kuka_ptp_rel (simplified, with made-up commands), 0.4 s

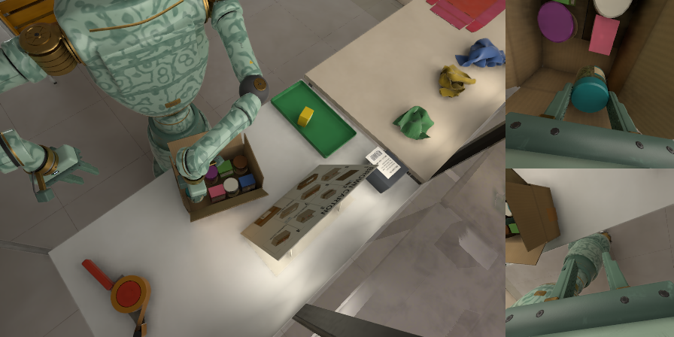R joints 91 84 -75 127 -108 105 12, 358 -317 1042, 1 26 -97, -1 -97 -26, 40. L joints 77 0 -79 72 -142 104 118, 486 -78 898, -2 -15 -99, 99 -15 1, 53. Torso joints 322. Base. Camera 811 -87 1765, -32 23 -92, 50 86 5

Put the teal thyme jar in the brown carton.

R: PTP_REL {A1 -0.09, A2 -0.01, A3 -0.07, A4 -0.04, A5 -0.02, A6 -0.11, A7 0.00}
L: PTP_REL {A1 -3.56, A2 -1.12, A3 -2.98, A4 -4.89, A5 1.12, A6 -7.19, A7 0.55}
L: GRIP(51.9)
